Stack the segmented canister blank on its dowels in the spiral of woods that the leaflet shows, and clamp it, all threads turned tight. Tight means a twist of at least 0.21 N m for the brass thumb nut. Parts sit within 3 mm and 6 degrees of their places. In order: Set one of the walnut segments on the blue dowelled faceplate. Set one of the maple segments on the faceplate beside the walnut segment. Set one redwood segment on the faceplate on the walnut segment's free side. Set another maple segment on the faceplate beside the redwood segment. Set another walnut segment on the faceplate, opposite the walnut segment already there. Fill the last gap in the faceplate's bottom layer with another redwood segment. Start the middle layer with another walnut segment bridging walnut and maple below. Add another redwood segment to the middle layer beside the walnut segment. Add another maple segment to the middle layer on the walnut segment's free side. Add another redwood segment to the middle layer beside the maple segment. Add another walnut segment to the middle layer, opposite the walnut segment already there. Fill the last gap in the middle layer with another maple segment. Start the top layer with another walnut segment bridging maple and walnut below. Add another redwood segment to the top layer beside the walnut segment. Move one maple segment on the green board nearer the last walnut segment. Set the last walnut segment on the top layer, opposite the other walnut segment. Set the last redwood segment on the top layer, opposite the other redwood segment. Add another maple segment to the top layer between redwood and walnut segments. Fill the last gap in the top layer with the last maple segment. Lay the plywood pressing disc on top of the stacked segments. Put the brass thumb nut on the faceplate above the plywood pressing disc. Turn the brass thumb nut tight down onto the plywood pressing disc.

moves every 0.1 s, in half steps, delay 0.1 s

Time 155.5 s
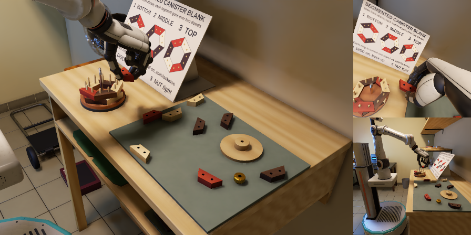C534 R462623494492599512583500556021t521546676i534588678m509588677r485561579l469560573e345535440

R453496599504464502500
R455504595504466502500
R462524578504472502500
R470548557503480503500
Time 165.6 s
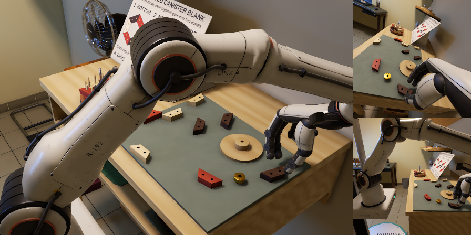C534 R567646422484599494461499592034t521539676i534594678m509594678r486557594l469555584e497557375

hold
R497498500
hold
R500504500500498500500
R503510497
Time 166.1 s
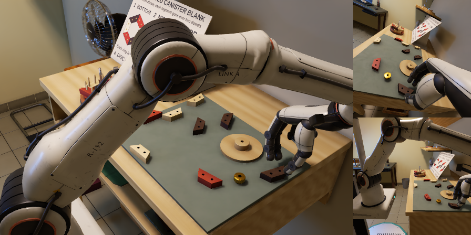C534 R567646422484599494462500592034t521539676i534594678m509594678r486557594l469555584e498558375

R503520497499498498500
R502524499
R497524500t500504500i500497500m500496500
R497518500
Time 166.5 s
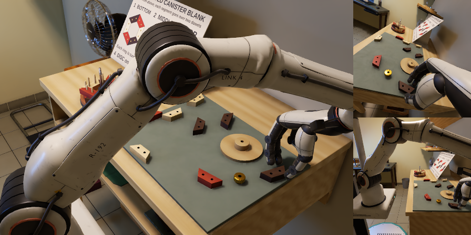C534 R568650422485599493460500592034t521539676i534594678m509594678r486557594l469555584e499559376

R499510498t500504500i500497500m500496500
R499504498t500504500i500497500m500496500
Ri500497500
Rt500499500i500496500m500500501
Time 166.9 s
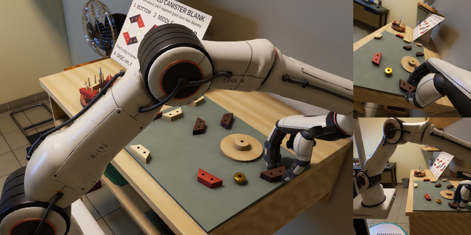C534 R568653422485599493460500592025t521543676i534590678m509589678r486557594l469555584e500560376

Rt500503499i499500500m500499499
Rt501509497i499498499m500496498r500500496l501501497
R497494500t501515496i499496498m500494497l501501496
R496466501r500500496
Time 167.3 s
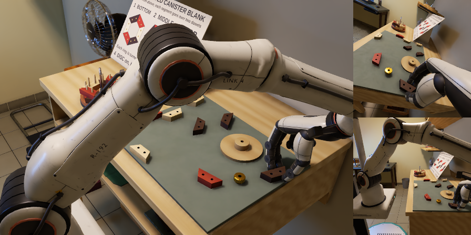C534 R568653422485599493460500592022t522545676i533589678m509588677r486557592l470556582e500560376

R488440508i499494499m499494498r500500496l501501497
R464434526r500500496l501501497
R438446548r500501496l501501497
R419462562r500501496l500501497
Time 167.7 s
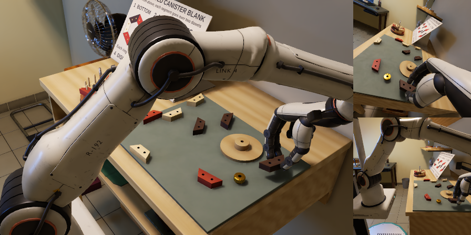C534 R563642426485599493460500592020t522546676i533588678m508588678r486557587l470557578e492553377

R412474569i500497499m500491497r500501496l500501497
R412482569
R413484568r499501497l500501497
R412484566
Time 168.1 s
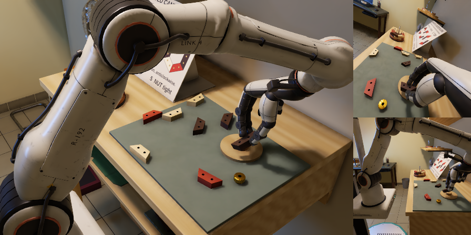C534 R547638439485599492460501592017t523548675i533584676m509588678r486558583l470558575e482547379

R412482566t499510498r499502498
R413482568
R413482568
R415482566t498508498m500492497r500502499
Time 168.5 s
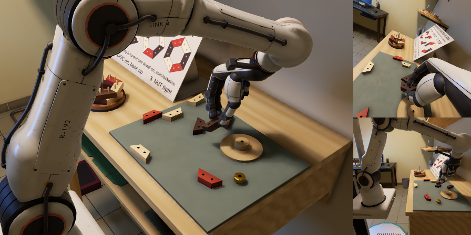C534 R528634455485599492460501592016t523548676i533583676m509588678r486560580l469559573e471542380

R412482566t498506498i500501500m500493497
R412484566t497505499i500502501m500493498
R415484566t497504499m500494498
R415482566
